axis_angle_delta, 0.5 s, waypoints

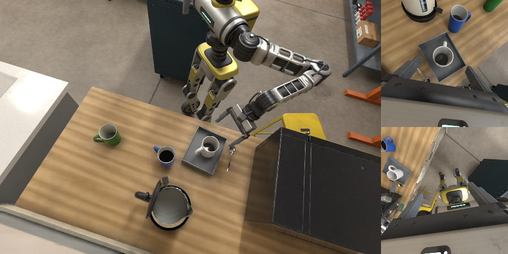R 277 34 487, 0 0 -100, 0 -100 0, 110. L 263 466 195, 57 -4 -82, -7 -100 0, 110. Camera 598 642 912, -27 -33 -90, -88 47 9

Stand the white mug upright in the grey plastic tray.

done
